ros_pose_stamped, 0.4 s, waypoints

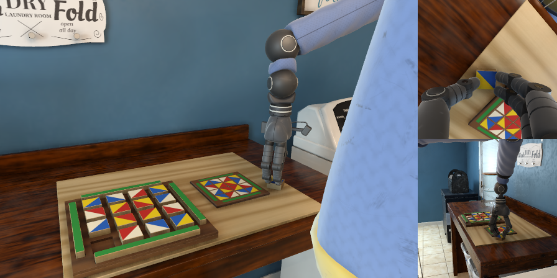R 572 -373 948, 0 0 -100, -39 92 0, 27, tips 0 -25 177, 15 24 178, -15 24 178. Base. Camera 76 325 1310, 72 -63 -29, -66 -75 1
pose: {position: {x: 0.5716, y: -0.3734, z: 0.9482}, orientation: {x: 0.197, y: -0.980, z: -0.001, w: 0.001}}
gripper: {position: 0.0269}
thumb: {thumb_x: 0.0000, thumb_y: -0.0255, thumb_z: 0.1766}
index: {index_x: 0.0152, index_y: 0.0240, index_z: 0.1778}
middle: {middle_x: -0.0152, middle_y: 0.0238, middle_z: 0.1778}
base: {forward: 0.0000, left: 0.0000, turn_left: 0.000}

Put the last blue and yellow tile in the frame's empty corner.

pose: {position: {x: 0.5707, y: -0.3740, z: 0.9449}, orientation: {x: 0.196, y: -0.981, z: -0.001, w: 0.000}}
gripper: {position: 0.0211}
thumb: {thumb_x: 0.0000, thumb_y: -0.0212, thumb_z: 0.1764}
index: {index_x: 0.0152, index_y: 0.0200, index_z: 0.1778}
middle: {middle_x: -0.0152, middle_y: 0.0198, middle_z: 0.1778}
base: {forward: 0.0000, left: 0.0005, turn_left: 0.000}
